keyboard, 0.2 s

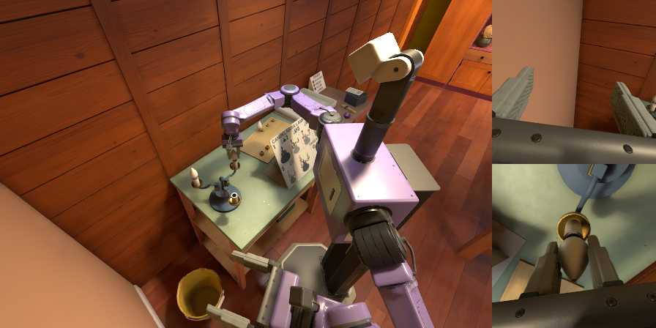R -90 785 811, 0 100 0, -100 0 -9, 34. L -52 455 133, -93 7 35, 36 13 92, 94. Base. Camera 1001, -3 72 69, 100 4 0

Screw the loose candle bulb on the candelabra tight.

R> d1 s1 e24 x3
